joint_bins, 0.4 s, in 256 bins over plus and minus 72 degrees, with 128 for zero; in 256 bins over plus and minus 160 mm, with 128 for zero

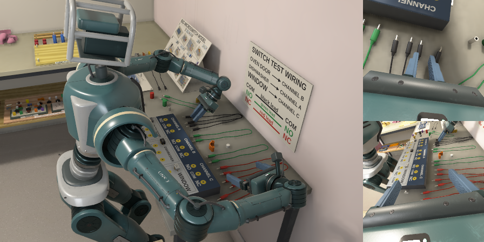R joints 64 76 -68 82 153 -93 84, 404 -327 991, -16 92 -36, 98 17 0, 110. L joints 83 24 -105 55 115 -108 30, 461 213 843, -65 0 -76, 1 100 0, 24. Torso joints 354. Base. Camera -98 -1016 1750, 31 76 -57, 93 -35 3

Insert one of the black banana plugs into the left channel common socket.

128 128 128 128 128 128 128 255 127 125 129 127 128 128 130 55 128 128 128 128
